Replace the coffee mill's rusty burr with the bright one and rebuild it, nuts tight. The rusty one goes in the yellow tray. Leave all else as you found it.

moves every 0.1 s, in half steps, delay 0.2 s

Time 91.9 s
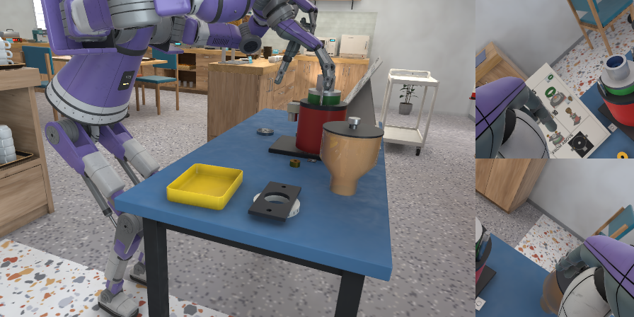C520 R543519456500600500593500464096t515488623i521606624m504606625r488607622e455482432 L551496545500600500416500554028t515483624i515424625m507456574r490460566e509500607

R558480596
R552492597
R545508598
R537526587
R524548556
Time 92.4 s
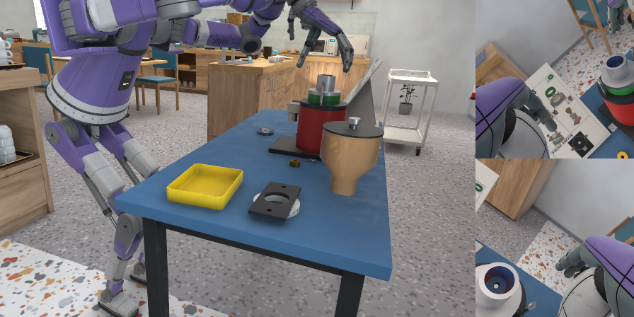C520 R557513480499600500593501464096t515488623i521606624m504606625r488607622e470479455 L551496545500600500416500554028t515483624i515424625m507456574r490460566e509500607

R512562526
R505568507
R502564502
R500550500
R500534500
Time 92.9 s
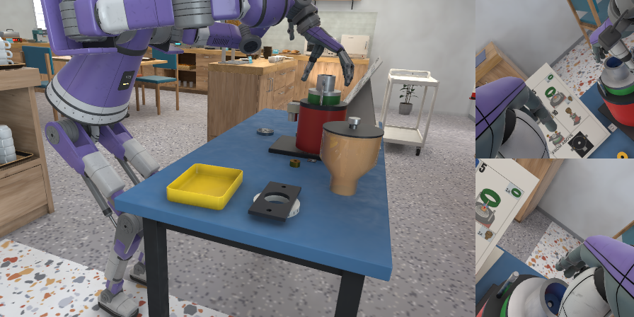C520 R562527490500600500593500464096t515488623i521606624m504606625r488607622e473486461 L551496545500600500416500554028t515483624i515424625m507456574r490460566e509500607

hold
R500506498
hold
hold
Rt500502501i500493502m500497500r500497500 Lt499497500i500503500
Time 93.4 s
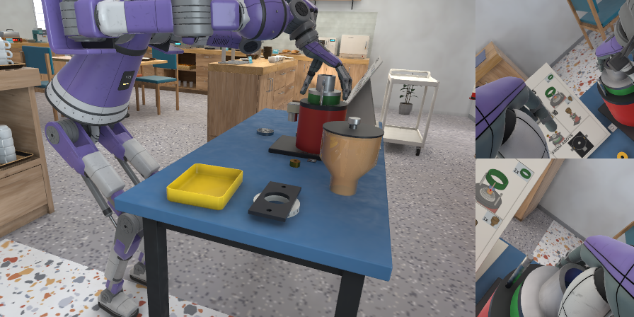C520 R562533490500600500593500464096t515488623i521606624m504606625r488607622e473488461 L551496545500600500416500554028t515483624i515424625m507456574r490460566e509500607

Rt500508501i500487501m500492500r500492500 Lt499495500i500505500
Rt500511501i500485501m500488500r500488500 Lt500495500i500505500
Rt500514501i500490500m500488500r500488500 Lt500495500i500504500
Rt500505502i500498501m501500500r500495500 Lt501493499i501508499r500500499
Rt500517504i499491502m500499500 Lt500499500i500502500r499500500
Rt500526502i499482502m500494500 Lt501494499i501507499r500500499
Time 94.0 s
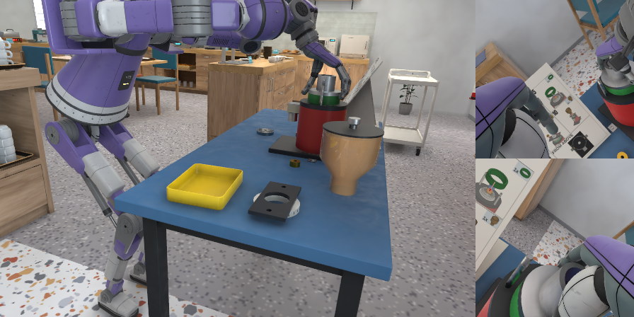C520 R562533490500600500593500464086t515495625i521596625m504596625r488593622e473488461 L551496545500600500416500554020t515478624i515429625m507456574r490460566e509500607

Rt500530501i499479501m500491500 Lt500502500i500497500r500500501
R500500500i499478501m501490500r500499500
R500498500m501489500r500498500
R500492500
R500484500t500528500i499478500
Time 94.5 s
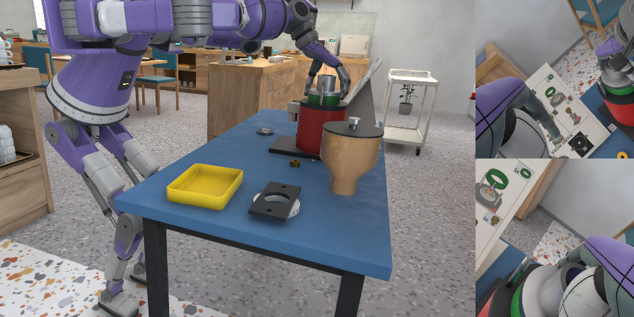C520 R562533490500600500593500464082t515500626i521596626m504597625r488594622e473488461 L551496545500600500416500554017t515476624i516431625m507456574r490460566e509500607

R500472500r500495500
R498454500
R498440500
R500426502i499480501m500492500r500499500
R500424500 L500500498
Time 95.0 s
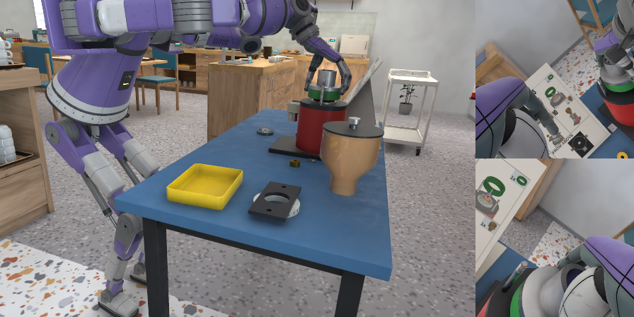C520 R562527490500600500593500464082t515498625i522594626m504595626r488591622e473484461 L551496545499600500416500554018t515477624i516430625m507456574r490460566e509500607

R494422497 L502502486e503494496
R485428492 L505506470500498498500e505488491
R456446473 L511512443500494498500e515492468
R426470454r500497500 L517516418500490500500
R409496437 L520518398500488500500
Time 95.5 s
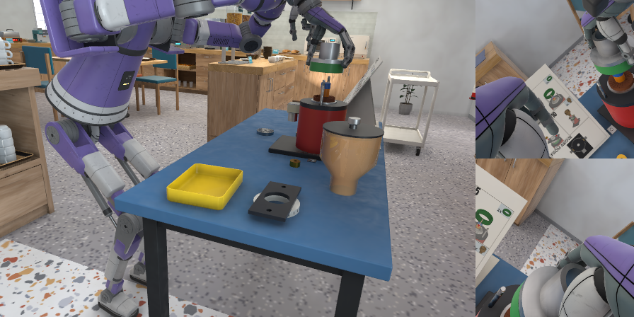C520 R560508489500600500593500464081t515498625i522595626m504595626r487592621e471475459 L552497541500600500415500553018t515477624i516430625m507456574r490460566e511498604

R403512436e436500391 L521520392500488500500
R404528441m501491500r501499500 L521522394500488498500
R408544443 L521522394498488498500
R415562446 L521520390498488498500
R423576450r500497500 L521524392500488500500
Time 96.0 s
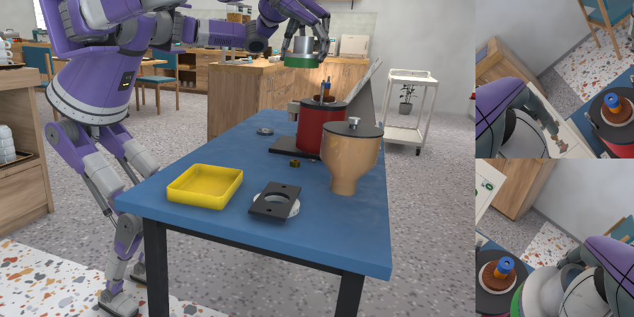C520 R537510474501600500593499464081t515498625i522595626m504595626r488592621e454477432 L557502515499600501410499544018t515477624i516430625m507456574r490460566e517498581

R433590459 L519534406500490500500
R443594465 L516546426498492498500
R448600470t500528501r500498500 L511562455e496522473
R450602470 L505568479
R452602470 L503564496
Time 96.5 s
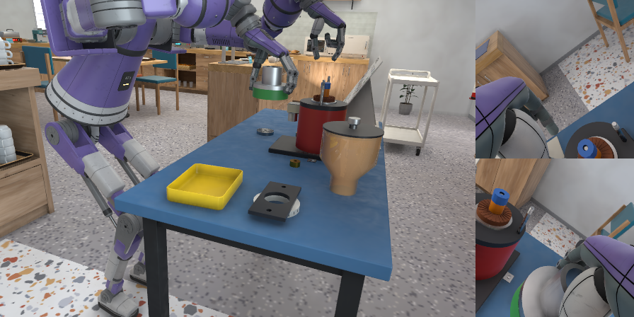C520 R519532463501600500593499464081t515498625i522595626m504595626r488592621e439489418 L562511491499600500407499536018t515477624i516430625m507456574r490460566e516499562

R456598473 L500556500
R465596478 L500542500
R478588486 L498526500
R489576494
R494560499e499524504 L500504502
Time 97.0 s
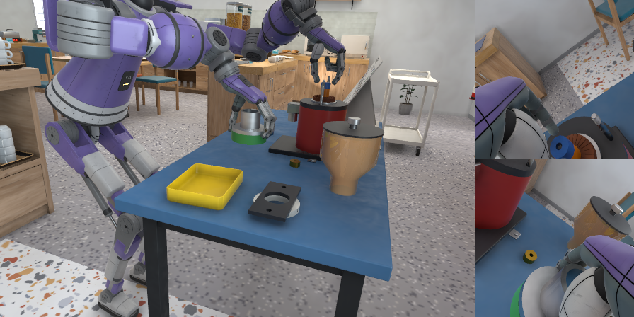C520 R508558457500600500593500464082t514498625i522594626m504595626r487592621e429502414 L562525489500600500407500536018t515477624i516430625m507456574r490460566e516506564

R498540500t502529501i498480500r501499501e503514505
R500524500e502508502 L500500500
R500512500
Rt502528501m500492500r501497500
hold
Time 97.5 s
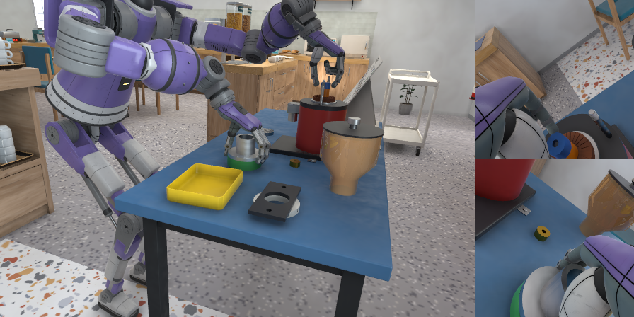C520 R507570456500600500593500464082t514498625i522594626m504595626r488592622e429506414 L562526489500600500407500536018t515477624i516430625m507456574r490460566e515506564

hold
R500500500t500514502i499490501m500496500r500499500 L475500490
Rt499500500i501500500m501500500r500501500 L454500483
Rt500499500i500501500m500501500 L474500498
R500498500t500499500i500502500m500502500r500502500 L505500523i500505500
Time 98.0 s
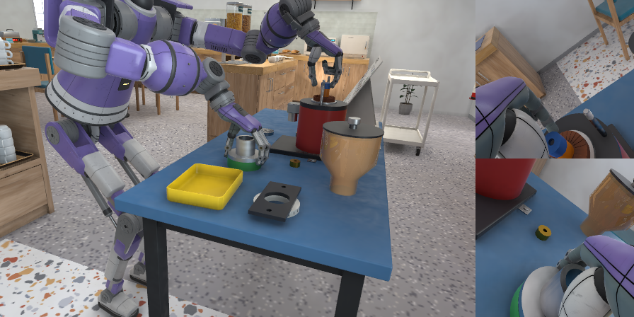C520 R507570456500600500593499464083t515496625i522594626m504595626r488592622e429506414 L558526488500600500407500536021t515477624i515425626m507456574r490460566e515507564

R500486500t500499500i499502500m500502500r500503500 L519500546
R500470500t499499500i500502500m500503500r500504500 L520502554502496500500
R499448504t499496499i500508499m500509500r500512500 L545502535i498509499
R499434504t500495499i500508499r500512500 L564500494i499513498
R500428498t500495499 L542498464i500504499e501476458
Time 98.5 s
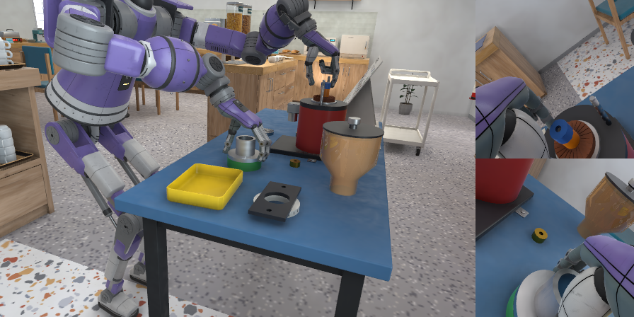C520 R507565456500600500593500464092t515493625i522600625m504600626r488598622e429503414 L562526495500600500407500536020t515477624i515428626m507456574r490460566e516508569

R505424497 L501502458i500499500
R510414500500498500500 L485500455
R516402499500494500500 L483500451t506497501
R525398496500492500500 L459500475t508493500
R529392496500490502500t500499500 L438500511t507490500
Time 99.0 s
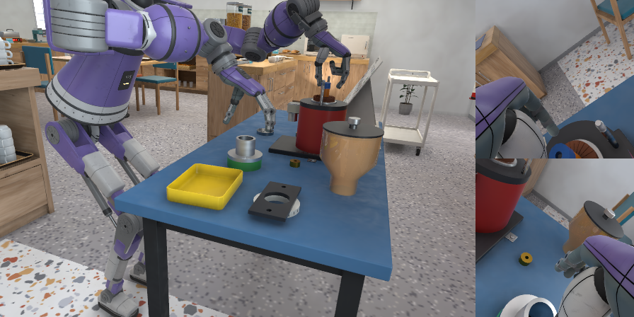C520 R509544456501600500594499466096t515488623i521604625m504606626r488607622e429494413 L565526485500600500407500536025t511483624i516430625m507456574r490460566e515505559

R530386501500490500500e517444511 L460500538t501497500
R528388500500490500500e518446513 L501500545t499500500
R529394496500492500500e518450515 L517500545i499500500e503500523
R527404498500492500500e518456517 L522502554e503498543
R519438505500494500500 L547504536
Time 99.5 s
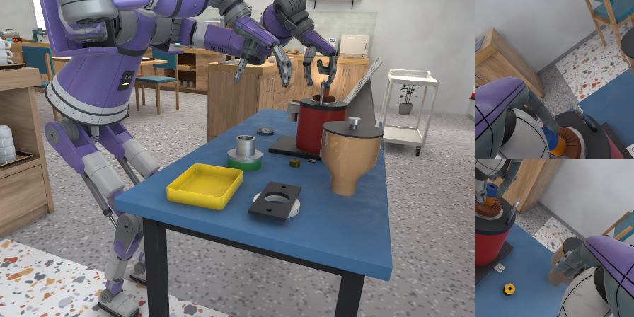C520 R516516454500600500596500474096t515487623i521604625m504606626r488607622e433481416 L558525489500600499407501537021t516476624i518424626m507456574r490460566e515508566

R511472506498496500500 L563500496i499512499
R507494495500498500500 L540496464i500504499
L501500458i500501500
L485500455t501500500i500499500
L483500453t507498500
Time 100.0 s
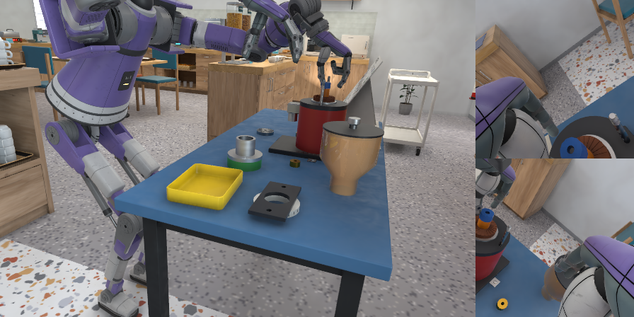C520 R519508455500600500597500477096t515487623i521604625m504606626r488607622e435477418 L567526490499600501407499536019t509479624i515431625m507456574r490460566e516505563

L460500473t509493500i500499500
L438502509t508491499
R500500502 L460500536t502497500e503514547
L499500544t499500500
L517500547
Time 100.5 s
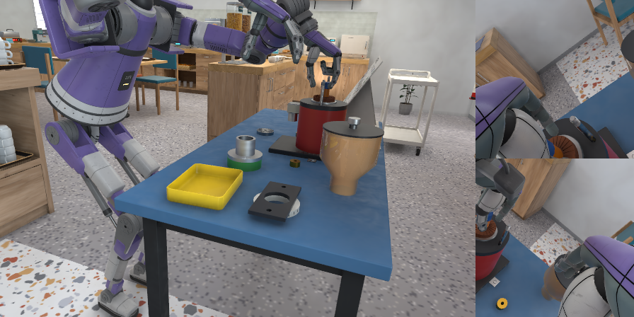C520 R519508455500600500597500477096t515487623i521604625m504606626r488607622e435477418 L557526487501600500407501536017t517475624i515430625m507456574r490460566e515508563

L520502554
L543502533i499509499
L564500492i499512499
L540500464i500504499
L501500458i499500500
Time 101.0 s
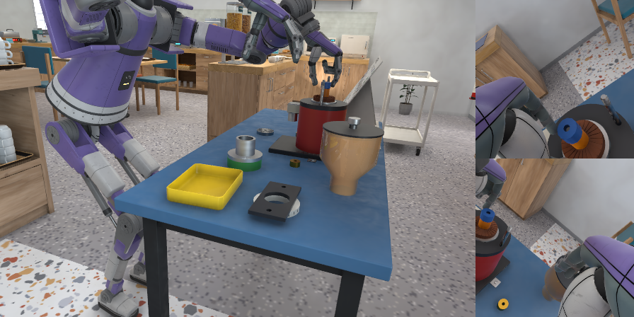C520 R519507456500600500597500477096t515487623i521604625m504606626r488607622e435477418 L566526494500600500407500536018t516476624i515430625m507456574r490460566e516506567

L483500455i500498500
L481500453
L460500473t509493500
L438500509t507491499e503512533
L460500536t502497500e505510545
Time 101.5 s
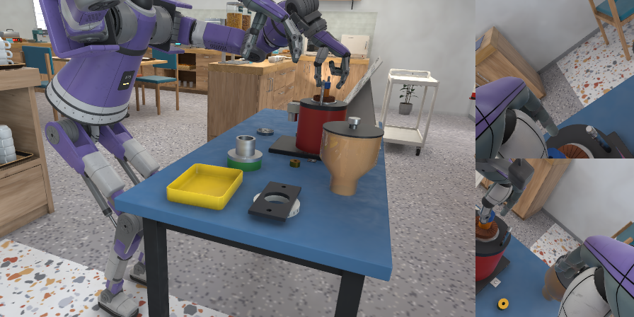C520 R519508455500600500597500477096t515487623i521604625m504606626r488607622e435477418 L562526484500600500407500536020t514478624i515430625m507456574r490460566e515506559

L501500545t499500500
L517502547
L522502554
L543502533t499501500i499509499
L564500492i500512499
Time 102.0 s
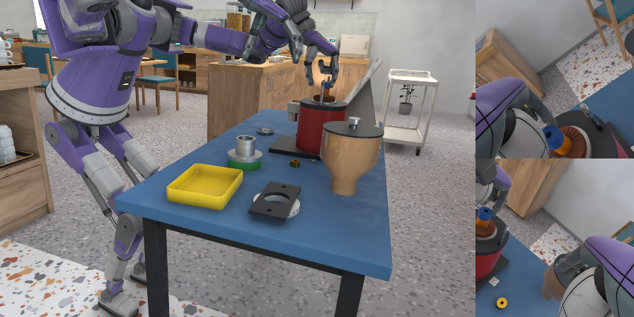C520 R519508455500600500597500477096t515487623i521604625m504606626r488607622e435477418 L559526493500600500407500536022t516476624i515422626m507456574r490460566e516508569

L540500464i500504500
L501502458i499500500
L485500455i500498500
L481500453t507498500
L458500473t510493500
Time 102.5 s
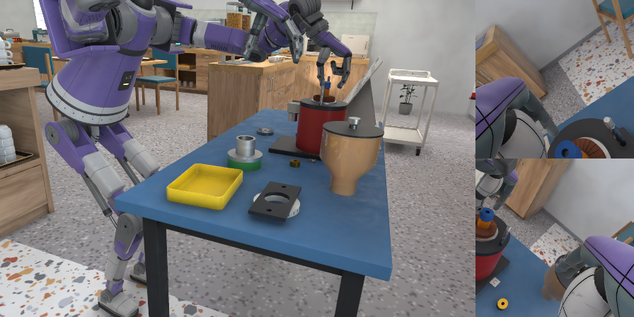C520 R519508456500600500597500477096t515487623i521604625m504606626r488607622e435477418 L566526488500600501407499536023t507482624i515431625m507456574r490460566e515505561

L438500509t509490500
L458500536t502497500e503514545
L499500544t499500500e504502541
L517500545
L522502554t498501500
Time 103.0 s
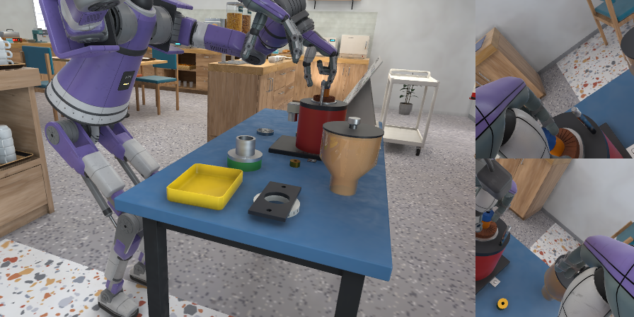C520 R519507455500600500597500477096t515487623i521604625m504606626r488607622e435477418 L557526488501600499407501537018t517475624i517428626m507456574r490460566e515507565

L543502533i498509499
L564500494i499512499
L542500464i500504500
L501502456i499500500
L483500455i500498500
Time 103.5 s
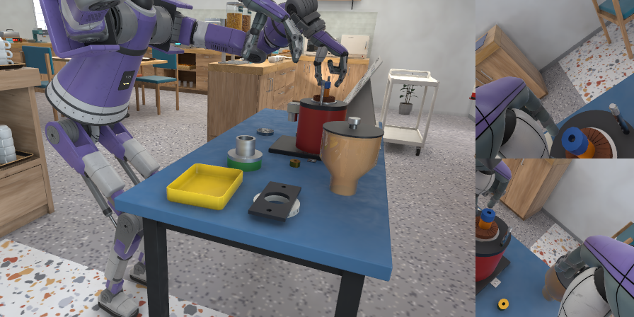C520 R519508455500600500597500477096t515487623i521604625m504606626r488607622e435477418 L567526491499600500407499536018t514477624i515432625m507456574r490460566e516505564

L481500451t507498500
L460500473t510494500
L438500509t508491499e501518533
L460500538t502497500e505514547
L499500544t499500500e504504539
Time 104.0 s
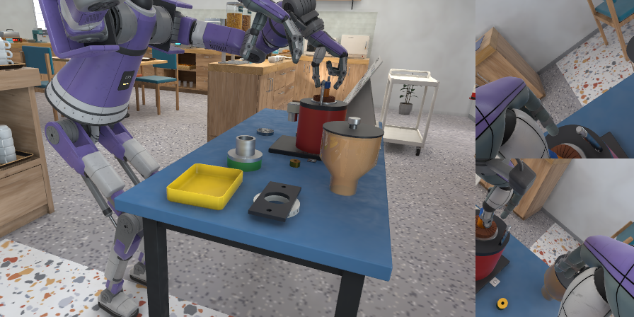C520 R519508455500600500597500477096t515487623i521604625m504606626r488607622e435477418 L558526485500600500407500536018t517477624i515430625m507456574r490460566e515507561

L517502545t498501500
L518502551
L519502523i498509499
L520500477t499500500i499512499
L514498462i500508499
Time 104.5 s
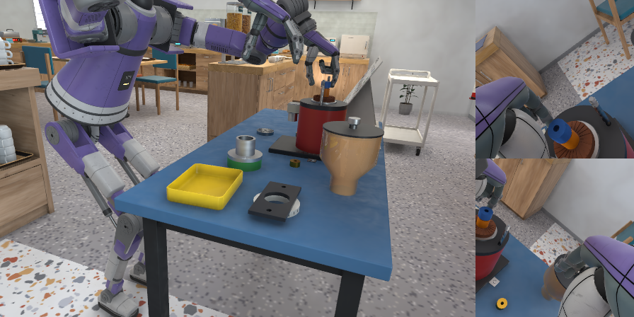C520 R520508456500600500597500477096t515487623i521604625m504606626r488607622e435477418 L560526494500600500407500536020t516476624i515426626m507456574r490460566e516508569

hold
hold
Li500501500
Li500499500
hold
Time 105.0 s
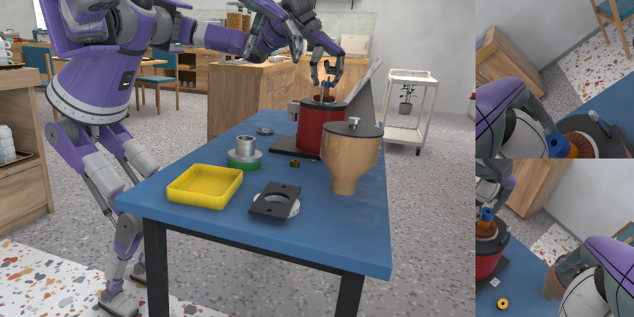C520 R519508455500600500597500477096t515487623i521604625m504606626r488607622e435477418 L562526490500600500407500536017t515477624i515432625m507456574r490460566e515506564

Rt500505502i500494501m500495500r500495500 L486500496
Rt500511502i500489501m500489500r500489500 L462502484i500499500
Rt500511501i500489500r500489499 L463502488
Rt500511501m500490500r500490499 L490502511
Rt501503501i500505500m500501500r500497500 L515500537
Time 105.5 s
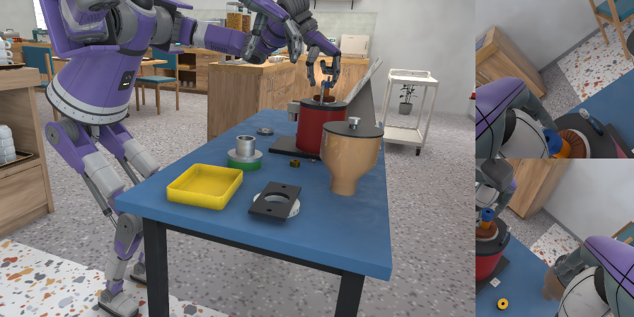C520 R519508455500600500597500477085t515495624i521593627m504597626r488597622e435477418 L557526487500600500407500536020t515476624i515426626m507456574r490460566e515508563

Rt501512501i499498501m500498500r499498500 L514500553i500506499
Rt500495498i500498499m500498499 L529502545i499509499
Rt500498499i500500499 L557502509i499515498
Rt500496499i500501499m500498500r500499500 L557500474i500508499
Rt500501499i500499500 L518500460i499500500e500482464
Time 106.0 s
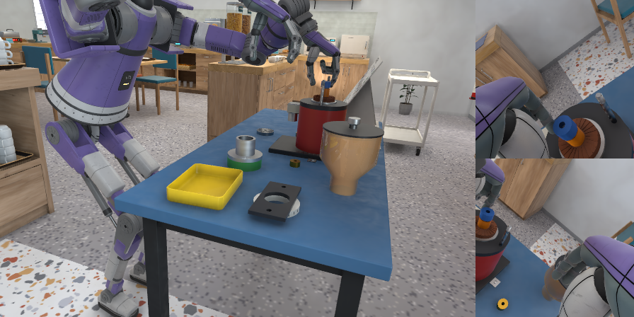C520 R519507456500600500597500477076t515501625i521592626m504592625r487592621e435477418 L564526495500600500407500536017t515477624i515432625m507456574r490460566e516507568

L489500456i500497500
Rt500503500m500498500 L483498451
Rt500516500i500491500m500494499 L485498467t509496500i500498500
Rt499500500i500501500m500500499 L481496507t509491500
Rt500497500i500502500m500502500 L482496538t504494500
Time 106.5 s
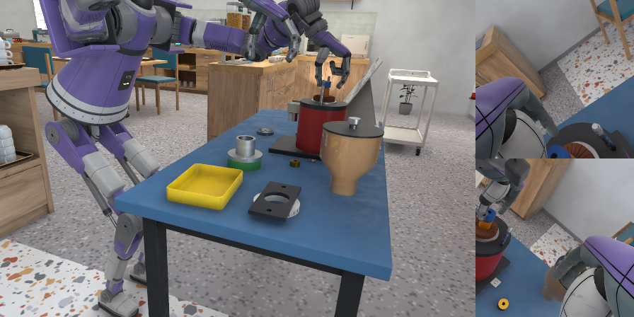C520 R519508455500600500597500477069t515505625i521589626m504590625r487592621e435477418 L564526485500600500407500536022t514480624i515431625m507456574r490460566e515505559

L489494531t500499500
Lt498501500
hold
hold
Lt500495500i500503500
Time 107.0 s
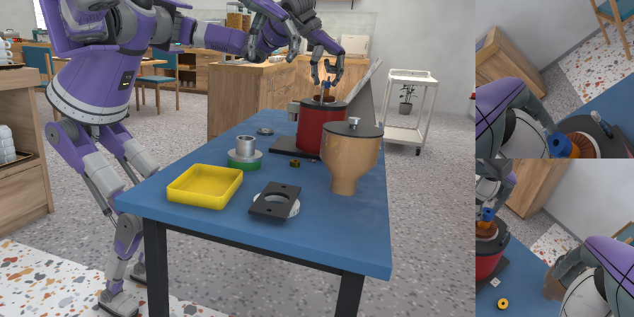C520 R519508455500600500597500477073t515503625i521591626m504591625r487592621e435477418 L562525489500600500407500536018t515476624i515431625m507456574r490460566e515506564

Lt500495500
Li500503500
Lt500496500i500503500
Lt500496500i500503500
Li500504500
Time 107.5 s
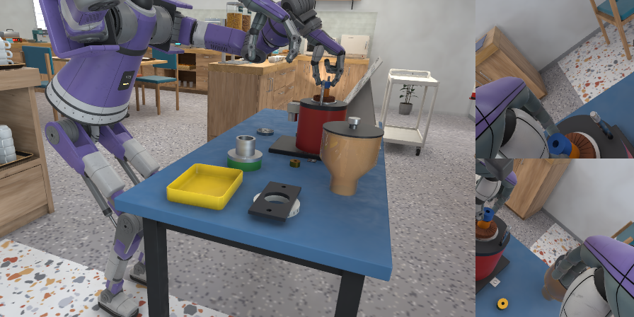C520 R519508455500600500597500477074t515503625i521591626m504591625r487592621e435477418 L562525490500600500407500536011t515471624i515434625m507456574r490460566e515506564

Lt500497499r500500499
Lt500491497i501509497m500500498r500500497
Lt501485495i503515495m500500497
Lt501484495i503515495m500500497r500500497
Lt501484495i502516495m500500497r500500497
Lm500500497
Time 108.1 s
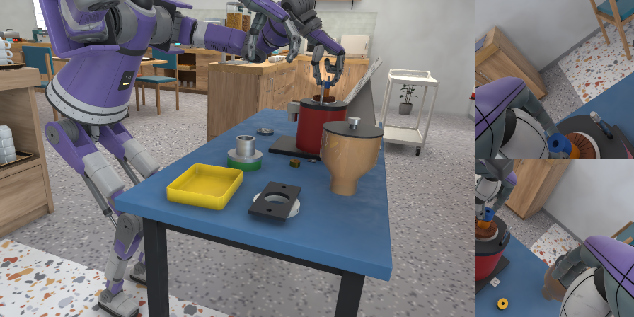C520 R519508455500600500597500477074t515503625i521591626m504591625r487592621e435477418 L562525490500600500407500536008t515469624i516435625m507456572r490460564e515506564

L500498500m500500497r500500497
L500496500m500500497r500500497
L500492500
L500490500m500500497r500499497
L500486500
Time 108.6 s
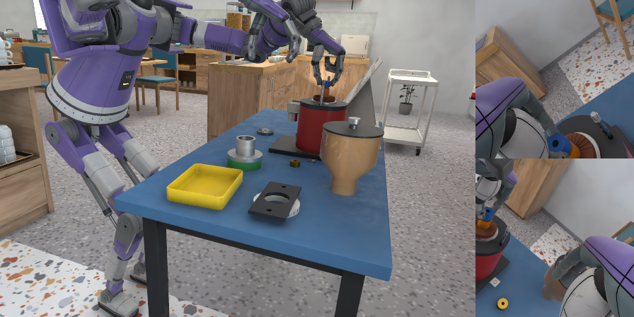C520 R519508455500600500597500477074t515503625i521591626m504591625r487592621e435477418 L562524490500600500407500536008t515469624i515435625m507456567r490460559e515506564

L500482500m500500497
L500468502r500499499
L499450504
R505500505 L496446524m500499499r500499499
R516502513 L489456555
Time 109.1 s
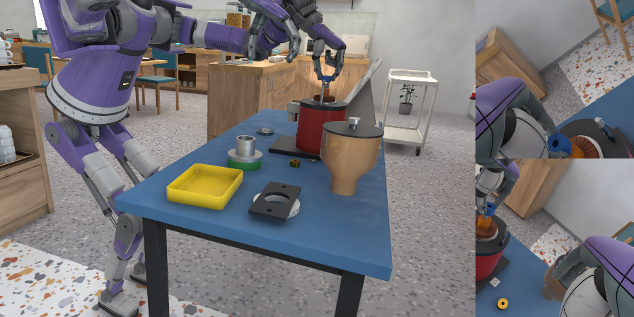C520 R519508455500600500597500477074t515503625i521591626m504591625r487592621e435477418 L562519490500600500407500536008t515469624i515435625m507456564r490458557e516502563

R536506530500504500500 L485482585e504504578
R557512547500506500500 L482508600e499518599
R573514562498508500500 L482532604
R583516568498508500500 L482550600
R584514570500508498500 L484562591
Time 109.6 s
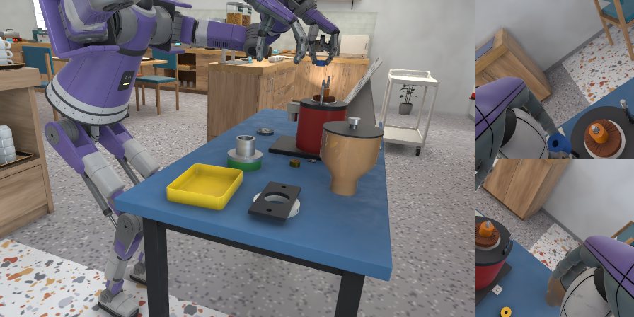C520 R528509462500600500597501475074t515502625i521591626m504591625r487592621e447476426 L559513507501600500407501536009t515469624i515435625m507455563r490458556e516504582

R586516570500508498500 L485574585
R586514570500508498500 L486582577
R588516572500508498500 L487590571
R577524565498508498500 L488590565
R565542553498506498500 L486592563
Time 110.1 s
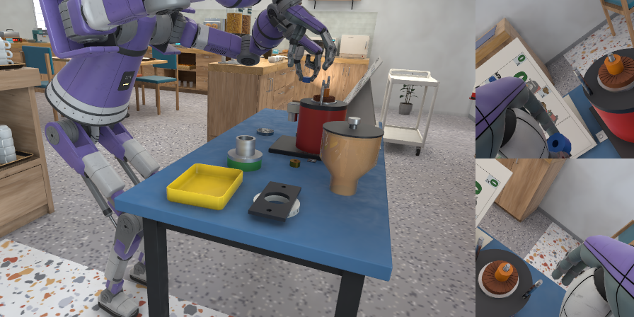C520 R550513480499600500595501468074t515502625i521591626m504591625r487592621e466477449 L555531530500600500407500536009t515469624i515435625m507455563r490458556e507514605

R545558535 L488594563e448506573
R524566518500502498500 L489592559
R508566503 L491588547
R502560500 L493584531
R500548500 L497576518
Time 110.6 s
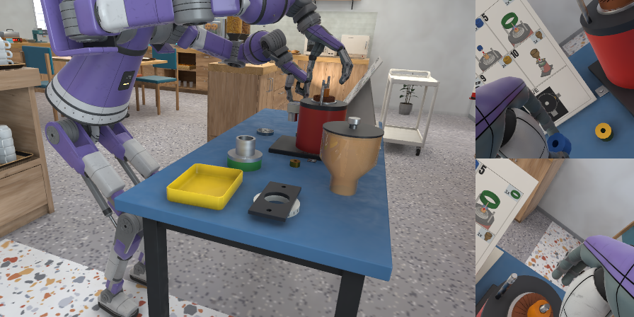C520 R562526490500600500593500464074t515502625i521591626m504591625r487592621e473484462 L552555545500600500407500536009t515469624i515435625m507455563r490458556e495517622

R500534500 L499566508
R500520498 L500550502
L498532500
L500518500
L500508500
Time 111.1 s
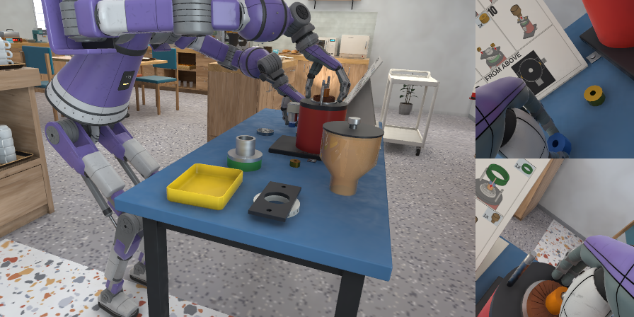C520 R562535490500600500593500464074t515502625i521591626m504591625r487592621e473488461 L551571549500600500407500536009t515469624i515435625m507455563r490458556e491521624

hold
hold
hold
Rt500503500i500496500m500494500r500494500 Lt500492498i501508498
Rt500509500i500490500m500489500r500489500 Lt500501500i500501500
Rt500510500i500489500m500488500r500488500 Li500499500
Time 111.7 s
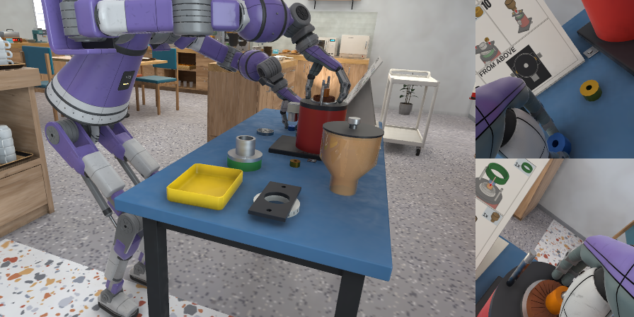C520 R562535490500600500593500464073t515503625i521591626m504591625r487591622e473488461 L551573549500600500407500536009t515469624i515435625m507455563r490458556e491521624

Rt500509500i500490500m500495500r500495500 L500498500t500502500i500498500
Rt500508500i500495500m501500500r500495500 L500488500t500502500i500498500
Rt500500499i500499500m500499500r500496500 L500476500t500502500i500497500
Rt500508499i500495499m500496499 L496458497t500509500i500492500m500501504r500501504
Rt501516498i500489499m500493499 L489448492t500515500i500486500m500501506r500502506
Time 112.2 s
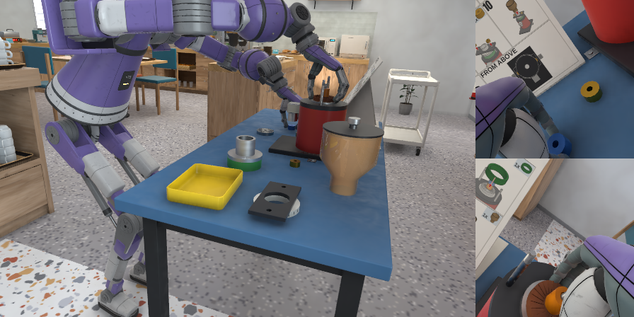C520 R562535490500600500593500464055t515511625i521581626m504583625r487578622e473488461 L551571549500600500407500536013t515472624i515432625m507455563r490458556e491521624

R500498500t501520498i500488499m500492499 L465456478t500519500i500482500r500502506
R498494502t501521497i499486498m500489498r500498500 L441474462t500519500i500482500m499500506r500501506e507498495
R498486502t501521497i499485498r500496500 L423494451i500489500m499500505
R500476500m500488498 L417506449m500500505r500500503
R500460500t502521496i499484497m501493499r500497500 L424514454m500500503
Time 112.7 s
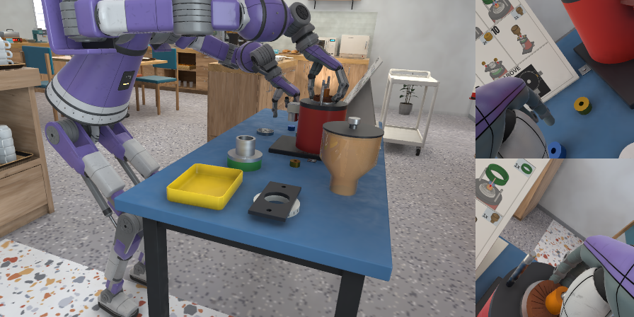C520 R562534490500600500593500464050t515514624i521579626m504579625r487575622e473487461 L541562542500600500407500536047t515495624i515409625m506456571r490460564e493519623

R500448500 L433520459r500500501
R500440500 L458522473
R500438500 L478522486
R496438497 L492514497
R491440493500502500500
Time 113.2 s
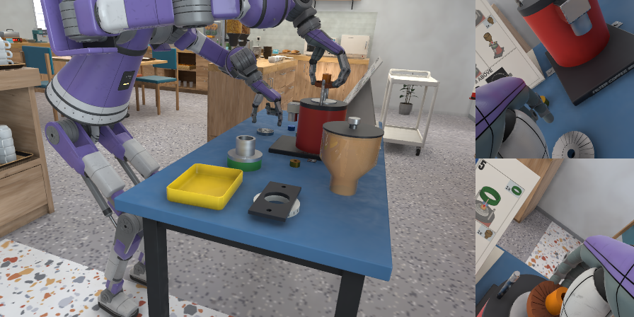C520 R562522490500600500593500464050t516513624i521578625m504579625r487573622e473481462 L527567534500600500407500536050t515498624i515409625m506456574r490460566e493527618

R468452469500506500500 L500500500
R446468447500510500500
R428490428500516500500
R419506421500518500500
R416520418500518502500 L500500500
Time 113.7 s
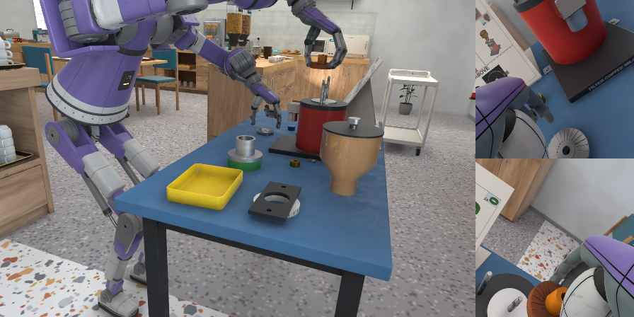C520 R553512481501600500591499458050t516513624i521578625m504579625r487573622e467475450 L526568534500600500407500536050t515498624i515409625m506456574r490460566e493527618

R416526418500518502500
R419536421500518502500
R419544421500518502500
R423552425502518502500
R426556428502518502500
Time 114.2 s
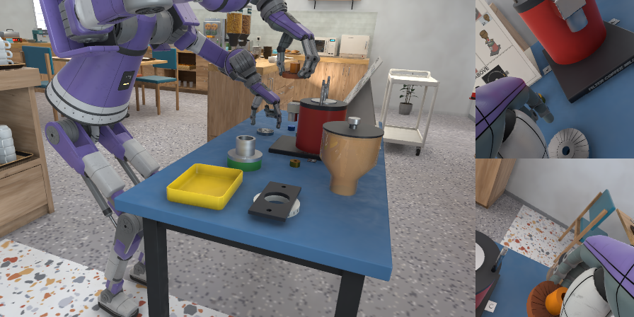C520 R532519460501600499583499444050t516513624i521578625m504579625r487573622e450478428 L526568534500600500407500536050t515498624i515409625m506456574r490460566e493527618

R428560430500518502500
R428560432500516502500
R428560432500516502500
R428562430500518502500
R428562430500518500500
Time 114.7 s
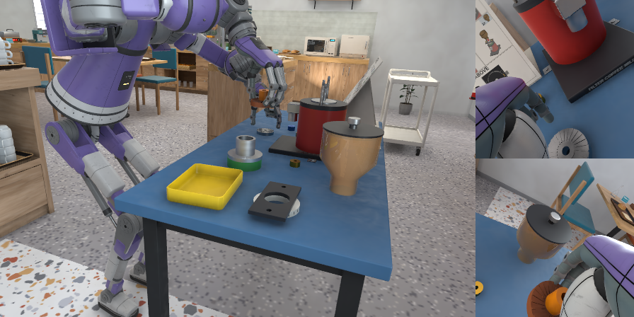C520 R513535442500600500573500432050t516513624i521578625m504579625r487573622e432486415 L526568534500600500407500536050t515498624i515409625m506456574r490460566e493527618

R430560432500516500500
R428562430500516502500
R428560432500518502500
R431560435500518502500
R440556442500514500500e434512492
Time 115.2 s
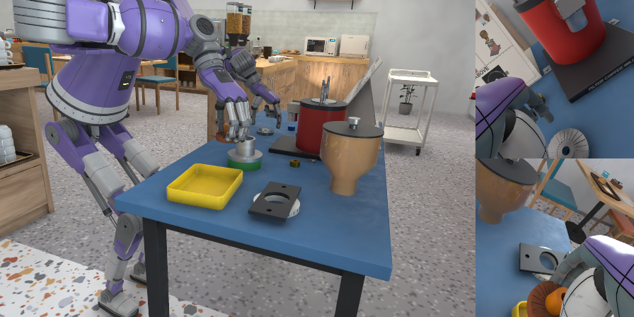C520 R494551424500600500562500421050t516513624i521578625m504579625r487573622e412494408 L526568534500600500407500536050t515498624i515409625m506456574r490460566e493527618

R459548461500510500500e458506496
R479538480
R495520495
hold
R500498500
